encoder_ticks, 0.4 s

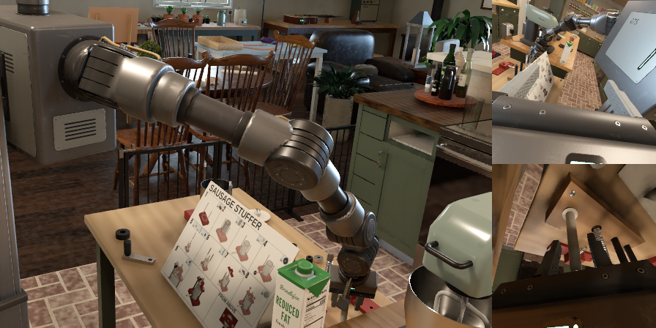R joints 65 64 -121 64 -13 20 71, 492 -589 101, 35 23 -91, -56 83 0, 45. L joints 22 49 -6 131 -60 41 -103, 339 164 511, -20 -98 -7, -97 19 18, 110. Torso joints 926. Base. Camera -488 -1110 852, 70 62 -36, 68 -73 7
2791,2772,675,2773,1900,2275,2857,45,2303,2603,1983,3543,1367,2515,877,110,926,0,0,2048

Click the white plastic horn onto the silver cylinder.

2791,2771,676,2772,1900,2276,2857,11,2303,2603,1983,3543,1367,2515,877,110,926,0,0,2048
